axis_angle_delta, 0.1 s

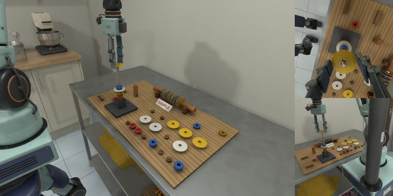R 445 122 269, -1 0 -100, 84 55 0, 55. Base. Camera 92 -548 510, 54 68 -50, 79 -62 1

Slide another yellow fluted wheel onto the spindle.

position: 0.0 -0.1 -2.2; gripper: 4.7
base: 0.0 0.0 0.0
